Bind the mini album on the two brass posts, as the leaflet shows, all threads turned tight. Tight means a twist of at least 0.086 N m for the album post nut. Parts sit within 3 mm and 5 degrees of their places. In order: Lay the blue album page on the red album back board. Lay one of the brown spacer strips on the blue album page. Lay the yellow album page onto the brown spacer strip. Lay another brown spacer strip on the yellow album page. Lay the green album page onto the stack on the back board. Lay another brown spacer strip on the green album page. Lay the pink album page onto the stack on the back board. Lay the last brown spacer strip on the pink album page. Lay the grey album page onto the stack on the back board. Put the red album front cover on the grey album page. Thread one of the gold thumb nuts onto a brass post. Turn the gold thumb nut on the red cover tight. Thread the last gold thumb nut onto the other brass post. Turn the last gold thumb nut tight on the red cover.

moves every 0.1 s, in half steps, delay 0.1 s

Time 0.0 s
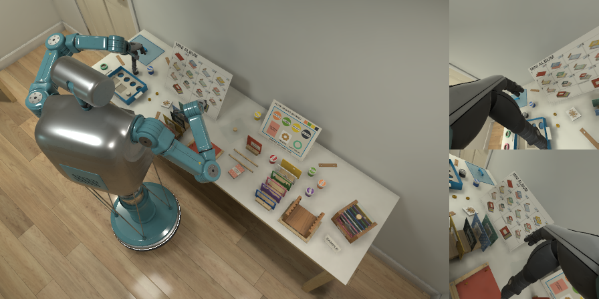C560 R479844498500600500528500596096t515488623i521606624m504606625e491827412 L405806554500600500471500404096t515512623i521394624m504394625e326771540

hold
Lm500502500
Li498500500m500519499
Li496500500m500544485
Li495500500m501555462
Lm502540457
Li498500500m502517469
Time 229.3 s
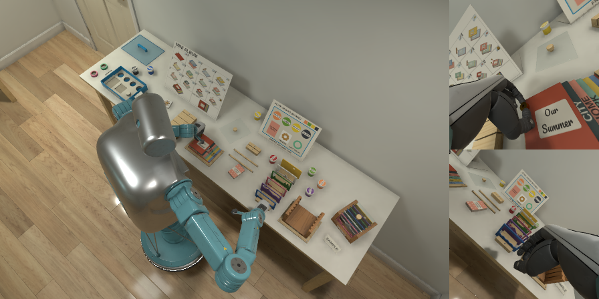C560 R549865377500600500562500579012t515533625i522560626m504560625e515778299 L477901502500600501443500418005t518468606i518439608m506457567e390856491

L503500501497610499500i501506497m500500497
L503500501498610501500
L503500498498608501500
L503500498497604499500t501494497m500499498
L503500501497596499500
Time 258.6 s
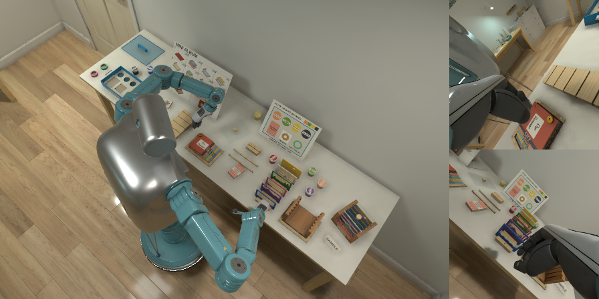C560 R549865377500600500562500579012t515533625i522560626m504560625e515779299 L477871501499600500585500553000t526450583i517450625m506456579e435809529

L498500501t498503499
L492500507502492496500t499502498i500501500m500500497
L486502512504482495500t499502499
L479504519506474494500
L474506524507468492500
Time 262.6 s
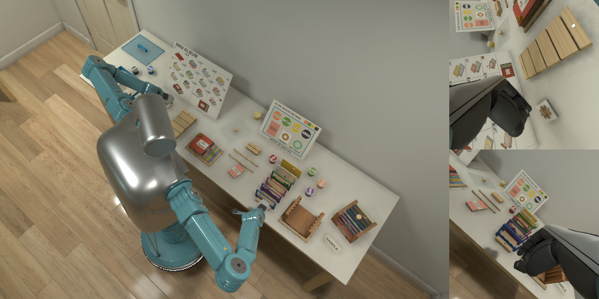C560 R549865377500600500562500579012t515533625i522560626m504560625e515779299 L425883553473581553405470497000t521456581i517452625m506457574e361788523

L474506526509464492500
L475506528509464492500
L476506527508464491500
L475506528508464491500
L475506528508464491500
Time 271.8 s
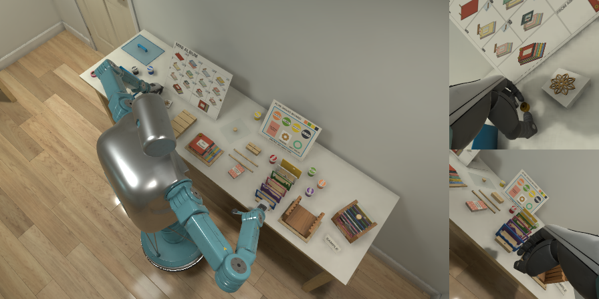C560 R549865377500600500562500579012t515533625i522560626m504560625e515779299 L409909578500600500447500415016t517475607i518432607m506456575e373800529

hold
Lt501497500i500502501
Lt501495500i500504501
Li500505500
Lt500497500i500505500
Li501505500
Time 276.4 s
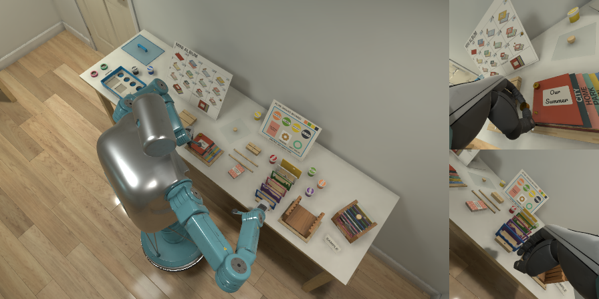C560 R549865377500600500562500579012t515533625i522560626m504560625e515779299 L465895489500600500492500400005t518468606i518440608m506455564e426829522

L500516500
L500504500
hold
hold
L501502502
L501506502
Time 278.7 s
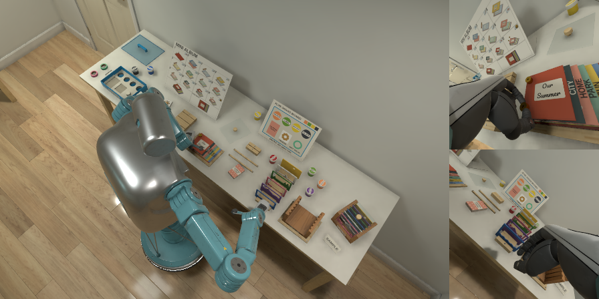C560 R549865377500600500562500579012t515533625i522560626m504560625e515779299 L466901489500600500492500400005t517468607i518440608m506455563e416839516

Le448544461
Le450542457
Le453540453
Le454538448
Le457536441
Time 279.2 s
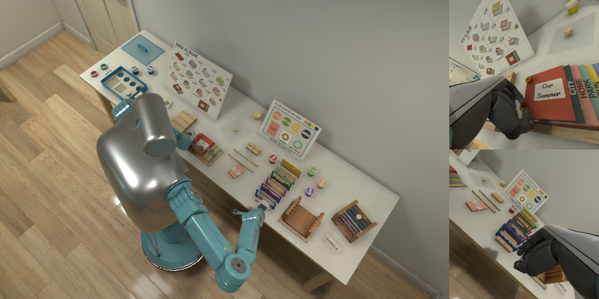C560 R549865377500600500562500579012t515533625i522560626m504560625e515779299 L466900489500600500492500400005t517468607i518440608m506455563e403850505

Le460534438
Le463532431
Le466530425
Le471528420
Le475524415
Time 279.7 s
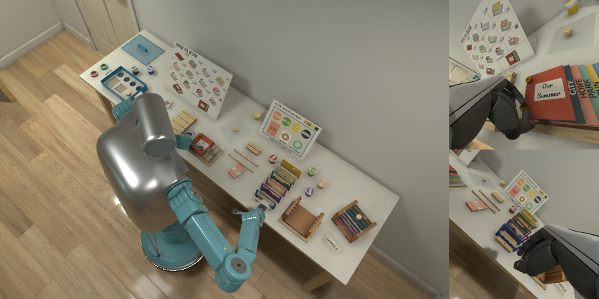C560 R549865377500600500562500579012t515533625i522560626m504560625e515779299 L466901489500600500492500400005t517468607i518440608m506455563e394859486

L500500500500504500500e476516422
L500500500500522500500e470500471
L500500500500546500500
L501500502499574498500
L504500502499596498500
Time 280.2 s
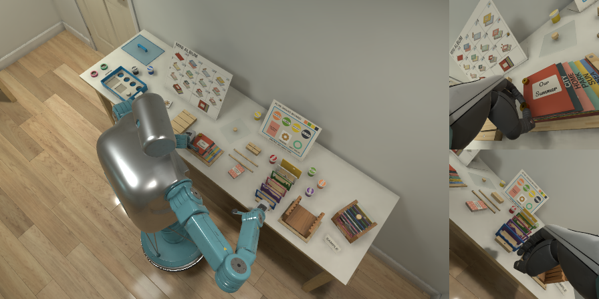C560 R549865377500600500562500579012t515533625i522560626m504560625e515779299 L466900490500600500461500408005t518468607i518441608m506455563e384857484

L503500501500604500500e448426619
L502500499500606500500
L502500499497606499500
L502500499497606499500
L503502498498606501500
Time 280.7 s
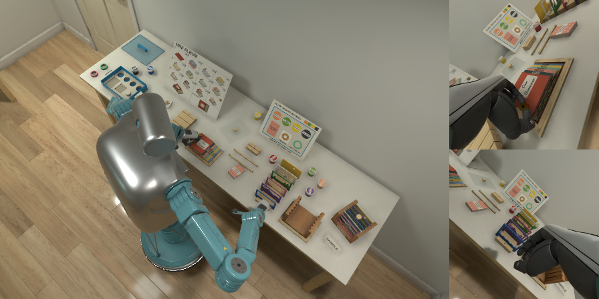C560 R549865377500600500562500579012t515533625i522560626m504560625e515779299 L466901490500600501402500480005t518468607i518441608m506455563e377836512

L502502499498602501500
L500500500498592501500
L501500502498582501500
L501500502498578501500
L501500502498578501500e551488521
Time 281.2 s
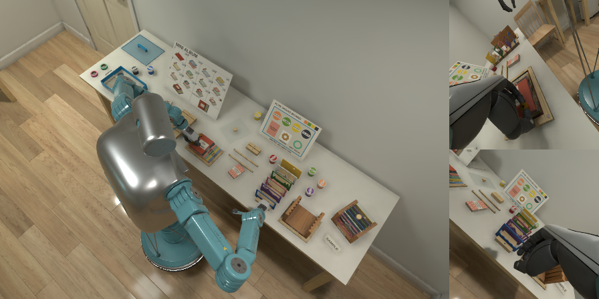C560 R549865377500600500562500579012t515533625i522560626m504560625e515779299 L467901489500600501419500558005t518468607i518441607m506455563e388821527

L502500499498580501500
L501500497498590501500
L501500497499600503500
L500500496499606503500
L500500496500606500500
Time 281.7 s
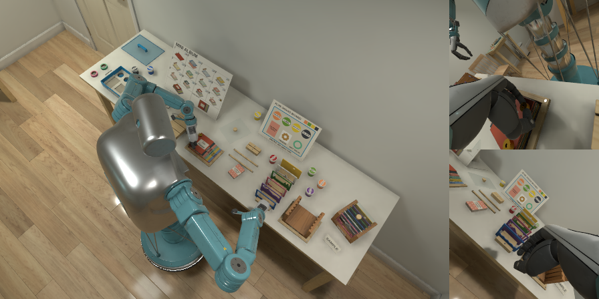C560 R549865377500600500562500579012t515533625i522560626m504560625e515779299 L467901489500600500490500599005t518468607i518441607m506455563e405824528

L500498496500606500500
L500498496501606502500e594506483
L499500498502606503500
L500498500501606502500e585494479
L500498500501592502500
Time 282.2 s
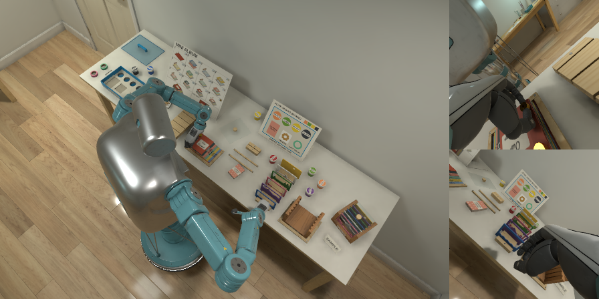C560 R549865377500600500562500579012t515533625i522560626m504560625e515779299 L466901488501600499576500565005t518468607i518441607m506455563e427826524

L500498500503574501500e554490486
L500498500503546501500
hold
L503498501
hold
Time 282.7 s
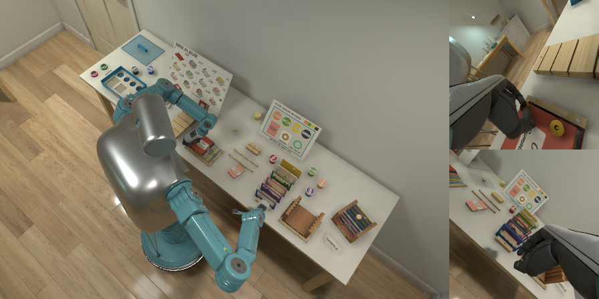C560 R549865377500600500562500579012t515533625i522560626m504560625e515779299 L466901488500600500594500534005t518468607i518441607m506455563e434825522

Li501506497
Lt499498499i500503499
Lt500501500i500499500
hold
Lt500503500i500499499
Lt500503500i500498500
Li500498500
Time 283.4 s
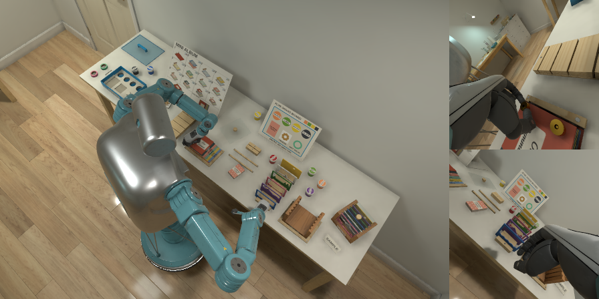C560 R549865377500600500562500579012t515533625i522560626m504560625e515779299 L466900488500600500594500535008t518470607i518439608m506455563e434825522

Lt500501500
Lt500499500i500499500m500500502
L500500500500484500500i500499500m500501505
L500500500500460500500t499499500m500500506
L501502502500430500500m500500506
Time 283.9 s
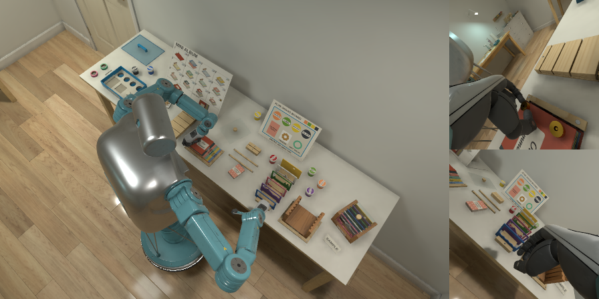C560 R549865377500600500562500579012t515533625i522560626m504560625e515779299 L466900488500600500588500547010t518471607i518436608m506456568e432825523

L501502502500406500500m500500505
L501500502500394500500m500501504
L501500502500392500500m500501503e416492522
L501500502499392498500
L502500503499392498500
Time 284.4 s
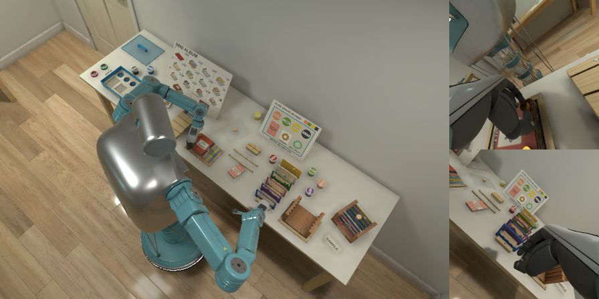C560 R549865377500600500562500579012t515533625i522560626m504560625e515779299 L467901489500600501515499599009t518471607i518436608m506457574e412824528

L502500503499392498500
L499500503499392498500
L498500501500398500500
L497500499500408500500e435494491
L501498497499414498500e431520472
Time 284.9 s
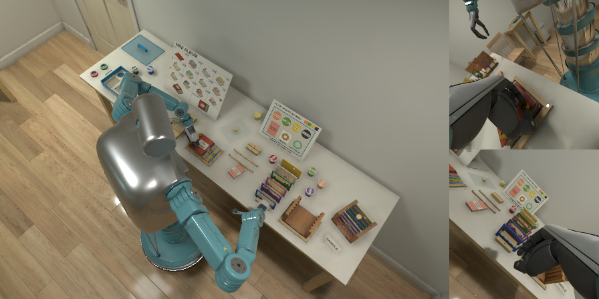C560 R549865377500600500562500579012t515533625i522560626m504560625e515779299 L467901490499600501428499570009t517471607i518436608m506457574e391821528

L499498498499414498500e430538457
L498500501500412500500
L498500501502406499500
L500500500502396499500
L498500501502390499500
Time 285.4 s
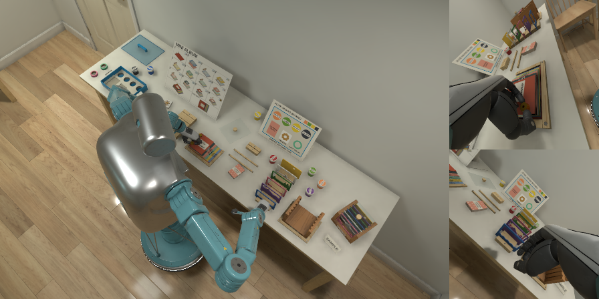C560 R549865377500600500562500579012t515533625i522560626m504560625e515779299 L467901489499600499400499494009t517471607i518436608m506457574e376835513

L498500501502388499500
L498500501502388499500t500500499
L497502499501388502500
L496502498501390502500e560574367
L500500496501392502500
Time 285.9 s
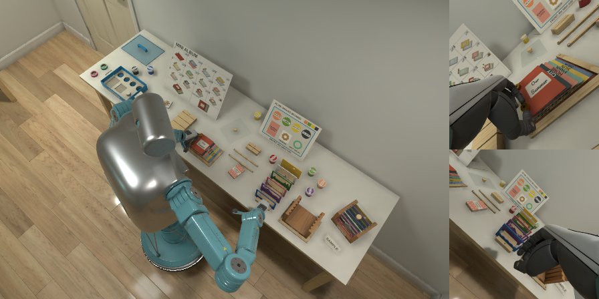C560 R549865377500600500562500579012t515533625i522560626m504560625e515779299 L466901490501600499453500412010t517471606i518436608m506457574e381857480

L502500495501404502500t501499500
L501500493499424503500e573522438
L502500495499454503500
L501500497
hold
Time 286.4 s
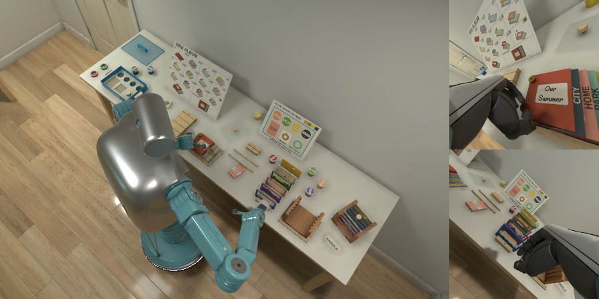C560 R550865377500600500562500579012t515533625i522560626m504560625e515779299 L466900489500600500508500400009t518470606i518436608m506457574e395863465

L499500498500500500500
hold
Lt500499500i500502500
Lt500495500i500505500
hold
Lt500501500
Lt500499499i500502499
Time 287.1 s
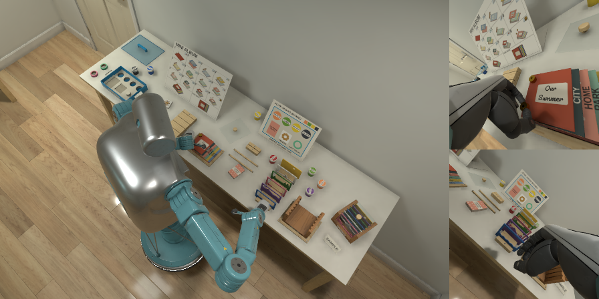C560 R549865377500600500562500579012t515533625i522560626m504560625e515779299 L466900489500600500508500400006t518468606i518439608m507457573e395863464

Lt500496498i501504497m500500497
Lt500494497i501506496
L500500500500518500500m500500497
L501500502500542500500t501494497i501506497m500500497
L502500503500570500500m500500497e444480571
L504500502500592500500m500500497
L504500502500606500500t500494498m500500497
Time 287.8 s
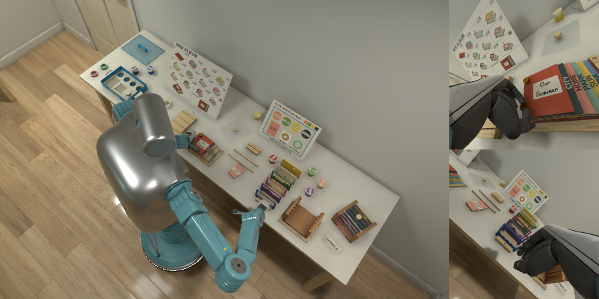C560 R549865377500600500562500579012t515533625i522560626m504560625e515779299 L466901490500600500462500408005t518468606i518439607m507457568e384859478

L503500501500610500500e442428629
L504500500498610501500m500500497
L504500500498608501500
L504500500497608499500
L503500498497608499500m500499498
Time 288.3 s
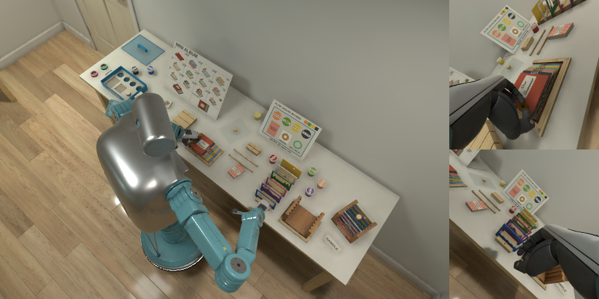C560 R549865377500600500562500579012t515533625i522560626m504560625e515779299 L466901489499600500401500483005t518468606i518439607m507457565e375837510

L504500500498600501500
L505500502500590500500
L504500502500584500500
L504500502500582500500
L504500500498582501500e560482525
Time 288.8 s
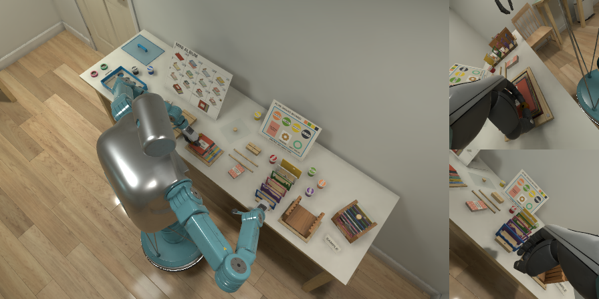C560 R549865377500600500562500579012t515533625i522560626m504560625e515779299 L467901489500600501421499562005t518468606i518439607m507456563e387823526

L503500498498588501500
L503500498500598500500
L502500496500608500500
L502500495498610501500
L502500495499610503500
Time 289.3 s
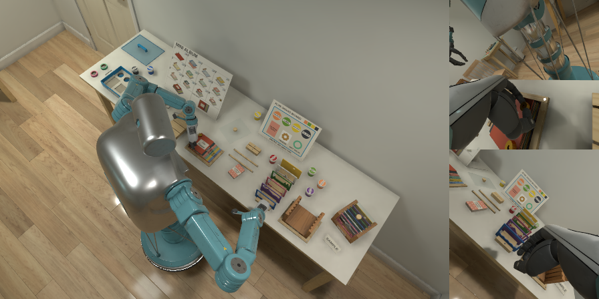C560 R549865377500600500562500579012t515533625i522560626m504560625e515779299 L467901489501600500499500600005t518468606i518440607m507456563e406825527

L500498496501612502500
L501498497501612502500e596504482
L501500497501610502500
L500498500503600501500e580490482
L500498500503584501500
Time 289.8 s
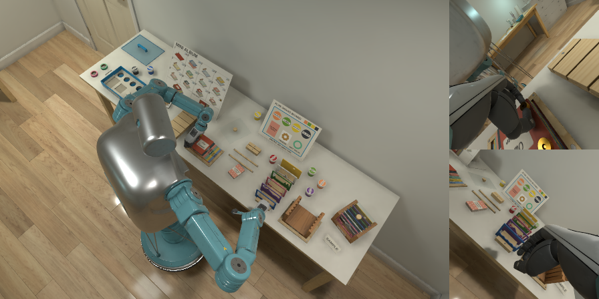C560 R549865377500600500562500579012t515533625i522560626m504560625e515779299 L466901488500600499582500557005t518467606i518439608m507456563e429826523

L500498500503558501500
L502498499500526500500t500496498i501505498m500499500
Lt499498499i500503499
Lm500500502
hold
Lm500501502
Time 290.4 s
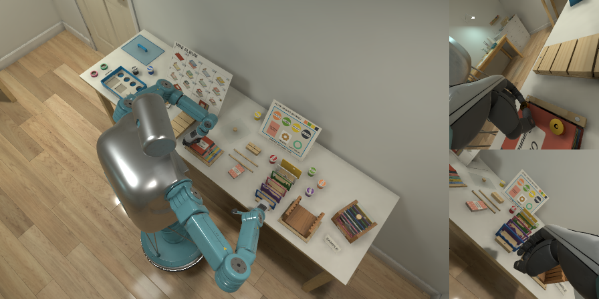C560 R549865377500600500562500579012t515533625i522560626m504560625e515779299 L466900488500600500594500534005t518467606i518439608m507455565e433826522

Lt500499499i501503499
Li500501500m500500499
L500500500t500501500i500499500
Lt500502500
Lt500503500i500498499
Li500498500
hold
Li500499500m500500503
L500500500500498500500m500500506
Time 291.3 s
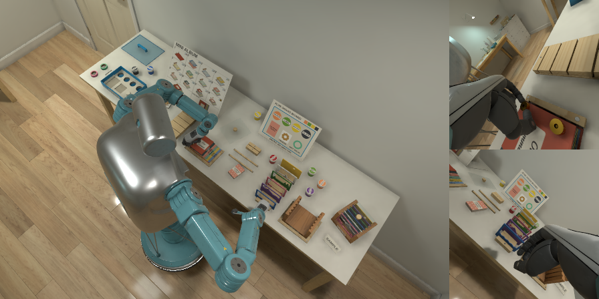C560 R549865377500600500562500579012t515533625i522560626m504560625e515779299 L466900488500600500594500534010t518471606i518436608m507456565e433826522

L500500500500480500500m500501507
L502500499500454500500m500500506
L500500500500424500500m500500504
L501502502500404500500e437498522
L502500503500394500500m500500502
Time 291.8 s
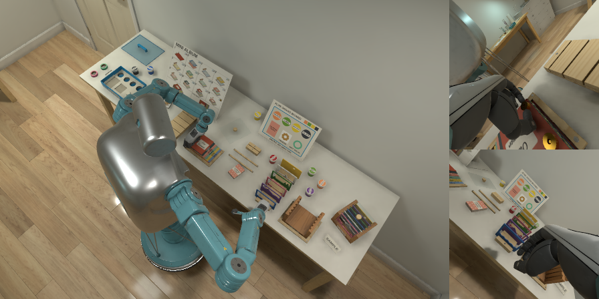C560 R549865377500600500562500579012t515533625i522560626m504560625e515779299 L467901488500600500565500576010t518471606i518436608m507456573e424826525

L504500502500392500500
L501500502500392500500
L499500503499392498500
L499500503499390498500e409478510
L499500503499392498500
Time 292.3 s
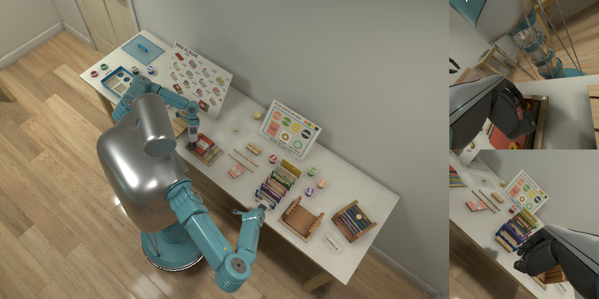C560 R549865377500600500562500579012t515533625i522560626m504560625e515779299 L467901489499600501471499596010t518471606i518436608m507456574e401823529

L498500501499400498500
L499500498499406498500e428506483
L499498498499410498500e425532462
L497500499500412500500
L497500499500410500500e442550443
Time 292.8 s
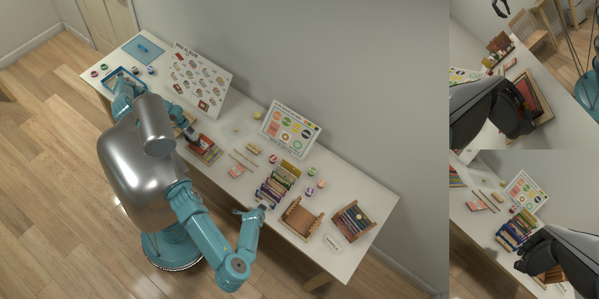C560 R549865377500600500562500579012t515533625i522560626m504560625e515779299 L467901489499600500408499540010t518471606i518436608m507456574e383826523

L500500500502404499500
L498500501502394499500
L499500503502390499500
L497500502502388499500
L496500500503388501500
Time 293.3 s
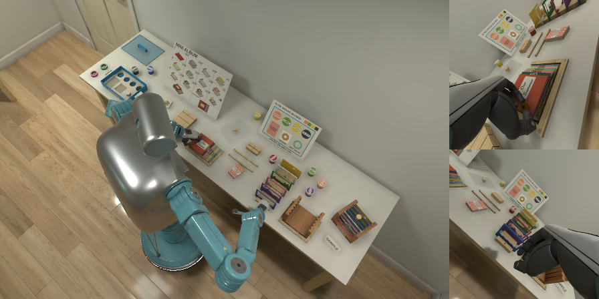C560 R549865377500600500562500579012t515533625i522560626m504560625e515779299 L466900490501600499414500450010t518471606i518436608m507456574e374847497

L497500499501388502500e546580359
L498502497501390502500t500499500
L499502494501394502500
L499502494499410503500e580532418
L502500495499432503500t500499500
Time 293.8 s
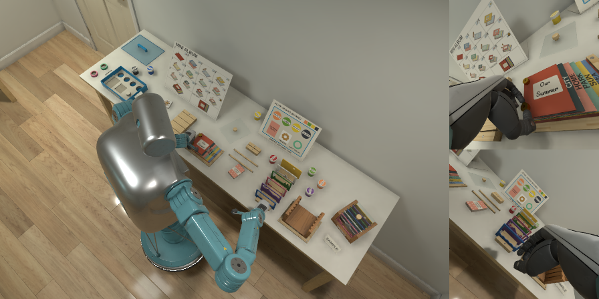C560 R549865377500600500562500579012t515533625i522560626m504560625e515779299 L465901489501600500491500400010t518471606i518436608m507456574e390862466

L502500496501462502500
hold
hold
hold
L500500500t500497500i500504500
Lt500496500i500505500
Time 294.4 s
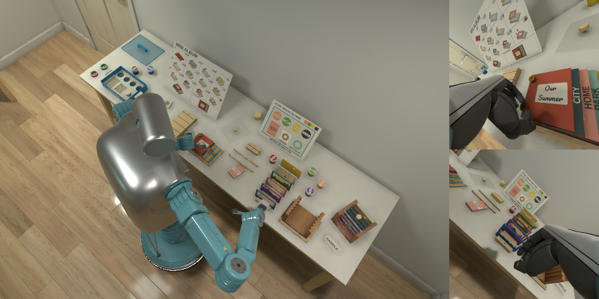C560 R549865377500600500562500579012t515533625i522560626m504560625e515779299 L466901489500600500508500400008t518469606i518436608m507456574e395863462

Lt500496500i501505500
Lt500502500i500501500
Lt500499498i500503498m500500499
Lt501496498i501505497m500500497
L500500500500504500500t500494497i501506496
L500500500500524500500i501505497m500500497
L501500502500548500500t500494497i501506497m500500497e457488550
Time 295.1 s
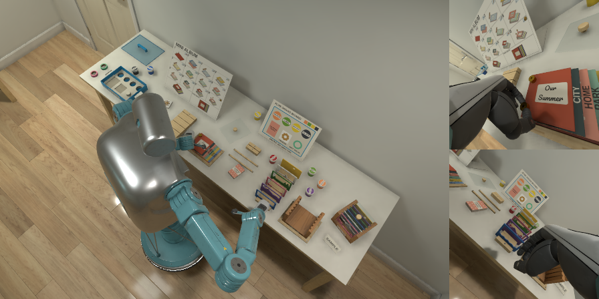C560 R549865377500600500562500579012t515533625i522560626m504560625e515779299 L466901489500600500504500400005t518468606i518440607m507456572e393862464

L501500502500578500500m500500497
L501500502500598500500m500500497
L503500501498608501500m500500497e430444625
L503500501498610501500
L504500500500610500500m500500497
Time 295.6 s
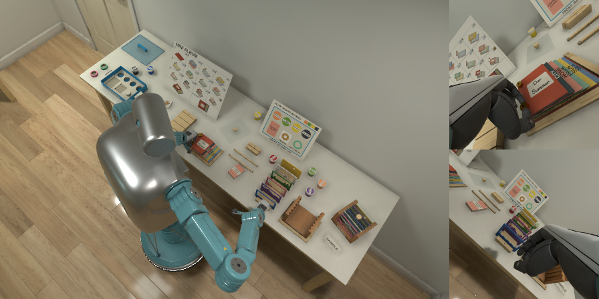C560 R549865377500600500562500579012t515533625i522560626m504560625e515779299 L466901489499600500431500427005t518467606i518440608m507456567e376851491

L504500500499608498500
L503500498497610499500m500500497
L504500500498608501500
L504500500498596501500
L504500500498586501500
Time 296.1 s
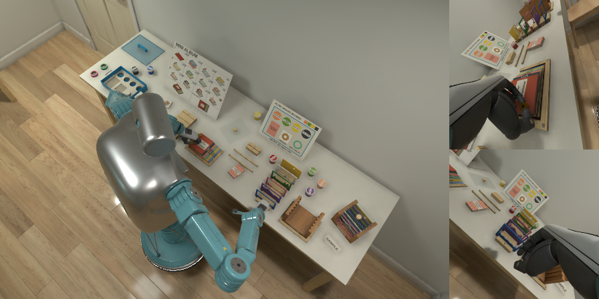C560 R549865377500600500562500579012t515533625i522560626m504560625e515779299 L466901489499600501402499518005t518467606i518440608m507456563e380829520

L504500500500584500500
L504500500500584500500
L504500500498586501500
L503500498498594501500
L502500496497604499500e579512506
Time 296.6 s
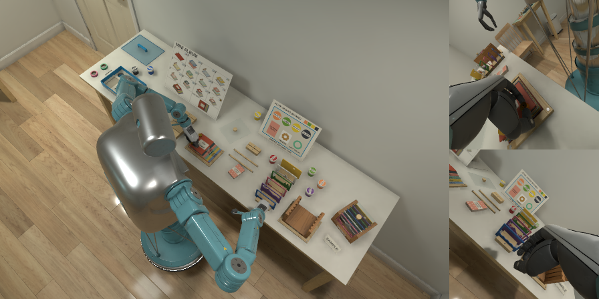C560 R549865377500600500562500579012t515533625i522560626m504560625e515779299 L467901489499600501442499582005t518467606i518440608m507456563e394824527

L502498496497610499500
L502498496500610500500
L502498495500610500500
L500498496501612502500
L501498497501612502500
